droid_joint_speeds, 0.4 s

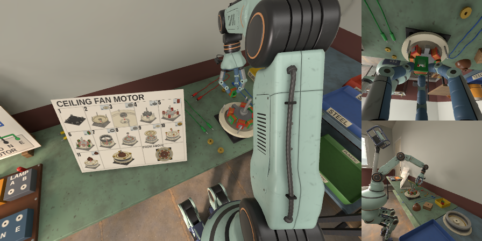R joints 24 29 76 -8 91 89, 390 -234 164, -48 -2 -88, -32 -93 20, 27, tips 0 -24 147, 17 12 146, -17 9 146. Torso joints 163. Base. Head -25 55. Camera 46 179 623, 52 -24 -82, -42 -91 0

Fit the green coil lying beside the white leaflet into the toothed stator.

[0.03, 0.17, -0.03, -0.01, -0.11, 0.08, 0.91, 0.000, 0.000, 0.000, 0.000, 0.000, 0.000, 0.000, 0.000, 0.000, 0.000, 0.000, 0.000, 0.000, 0.00, 0.00]
